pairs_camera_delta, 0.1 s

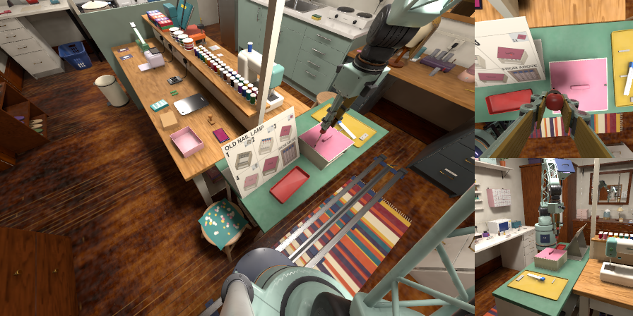R 406 -156 695, 0 55 84, 92 -32 21, 31. Base. Camera 1565, 0 -55 -83

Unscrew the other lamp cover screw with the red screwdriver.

position x=+0 y=+2 z=+1 rotation rx=+0.0 ry=-12.1 rz=-18.4 grip=-31 | base forward=+0 left=+0 turn_left=+0.0
